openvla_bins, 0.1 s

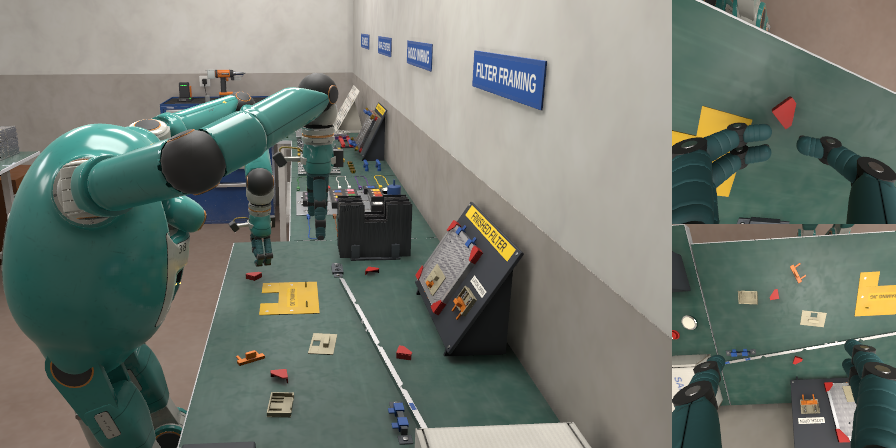R -32 -9 1195, 0 95 30, -6 -30 95, 126, tips 0 -75 146, 12 74 147, -12 74 147. L -211 103 1742, -6 91 42, -36 -41 84, 24, tips 0 21 129, 12 -20 130, -12 -20 130. Base. Camera 676, 0 -95 -30

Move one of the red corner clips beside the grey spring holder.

128 128 128 128 128 128 255 128 128 128 128 128 128 128 128 128 128 128 128 127 133 129 49 128 128 128 128 128 128 128 128 128 128 128 128
